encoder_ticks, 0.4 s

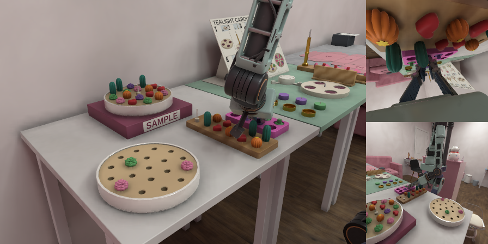R joints -43 53 2 113 -64 61 -14, 430 90 45, 35 -74 -58, 91 43 0, 11. Torso joints 334. Camera 3 754 377, 68 -60 -41, -67 -74 -2
1559,2650,2068,3339,1321,2745,1888,11,334

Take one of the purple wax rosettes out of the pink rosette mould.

1612,2535,2107,3359,1388,2732,1790,8,334
